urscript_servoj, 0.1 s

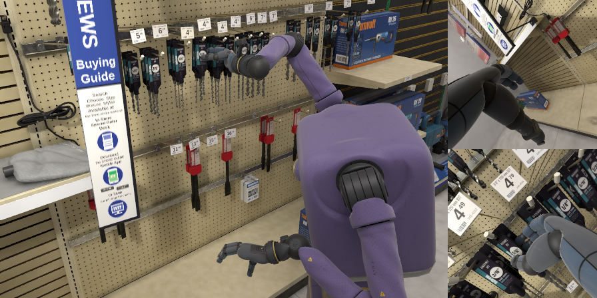R joints 157 19 -109 104 -126 107 7, 573 -148 1307, 100 5 -1, 5 -100 0, 19, tips 17 23 105, 26 58 106, 7 58 106. L joints -10 39 -17 144 -20 -56 50, 433 248 777, 51 0 -86, -86 1 -51, 83, tips 17 11 104, 26 -92 107, 7 -92 107. Torso joints 215. Camera 336 1144 1613, 12 -89 -45, -99 -13 -2
servoj([2.7475, 0.3293, -1.9020, 1.8147, -2.2074, 1.8601, 0.1282]) # right
rq_move(196) # right
set_thumb([0.017, 0.023, 0.105]) # right
set_index([0.026, 0.058, 0.106]) # right
set_middle([0.007, 0.058, 0.106]) # right
servoj([-0.1667, 0.6819, -0.2926, 2.5155, -0.3520, -0.9709, 0.8759]) # left
rq_move(0) # left
set_thumb([0.017, 0.011, 0.104]) # left
set_index([0.026, -0.092, 0.107]) # left
set_middle([0.007, -0.092, 0.107]) # left
set_torso([0.215])

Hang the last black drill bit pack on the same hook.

servoj([2.7473, 0.3296, -1.9016, 1.8146, -2.2065, 1.8598, 0.1271]) # right
rq_move(188) # right
set_thumb([0.017, 0.022, 0.105]) # right
set_index([0.026, 0.059, 0.106]) # right
